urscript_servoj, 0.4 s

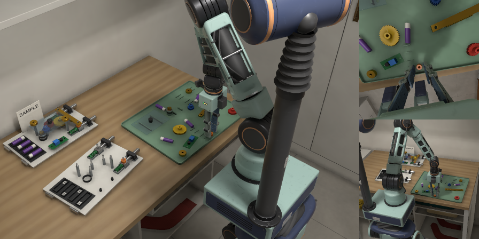R joints -4 33 -38 133 45 28 -74, 326 -175 32, -1 0 -100, 5 -100 0, 28. Torso joints 367. Base. Camera -357 794 1068, 50 -58 -64, -75 -66 0
servoj([-0.0642, 0.5730, -0.6673, 2.3198, 0.7852, 0.4891, -1.2929])
rq_move(203)
set_torso([0.367])
set_base([0.000, 0.000, 0.0000])

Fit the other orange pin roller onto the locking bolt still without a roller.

servoj([-0.0595, 0.5717, -0.6633, 2.3198, 0.7843, 0.4868, -1.2931])
set_base([0.000, 0.000, -0.0001])
